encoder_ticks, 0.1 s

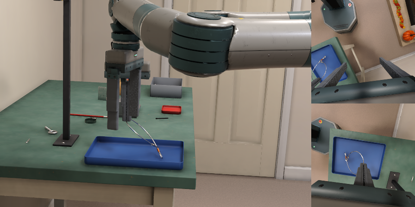R joints 87 5 -88 67 -93 91 -42, 688 40 121, -2 0 -100, 97 24 -2, 1. L joints 90 51 -82 104 -89 97 -127, 596 310 192, 0 0 -100, 0 100 0, 128. Torso joints 692. Base. Camera 175 1434 502, 29 -93 -22, -95 -30 4
3035,2102,1046,2806,989,3078,1567,1,3067,2633,1114,3231,1040,3156,599,128,692,0,0,2048

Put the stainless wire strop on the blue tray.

2993,2047,1025,2661,957,3023,1479,0,3067,2633,1114,3231,1040,3156,599,128,692,0,0,2048
